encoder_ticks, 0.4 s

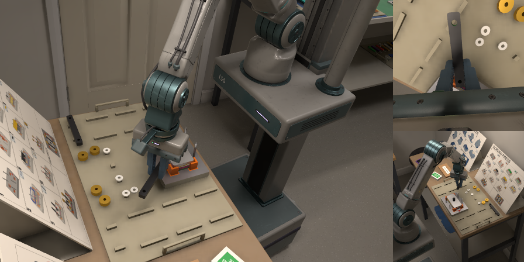R joints -10 40 16 100 -16 41 -2, 551 192 86, 1 0 -100, 59 -81 0, 15. Torso joints 550. Base. Camera 878 689 746, -49 -57 -66, -83 54 14
1939,2505,2231,3190,1867,2514,2024,15,550,0,0,2048

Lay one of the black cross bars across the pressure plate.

1901,2382,2162,3370,1949,2444,2269,8,550,0,0,2048
